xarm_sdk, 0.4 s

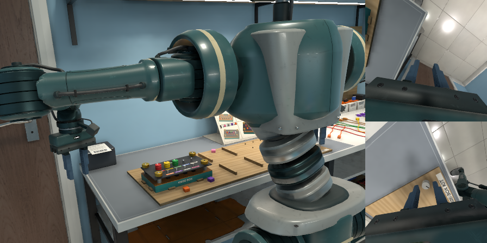R 311 -520 41, 0 0 -100, -96 28 0, 34. L 358 435 124, 0 0 -100, -31 95 0, 35. Base. Camera -488 539 448, 86 -45 -24, -48 -88 -6
right.set_servo_cartesian([311.3, -520.3, 40.7, -179.8, 0.1, -106.4])
right.set_gripper_position(262)
left.set_servo_cartesian([357.6, 434.9, 124.2, 179.9, -0.3, -162.1])
left.set_gripper_position(268)
base.move(0.0, 0.0, 0.0)

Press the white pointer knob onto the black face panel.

right.set_servo_cartesian([311.3, -520.9, 24.5, -179.7, 0.0, -106.5])
left.set_servo_cartesian([357.7, 435.0, 124.2, 179.9, -0.3, -162.1])
base.move(-0.1, 0.0, 0.0)
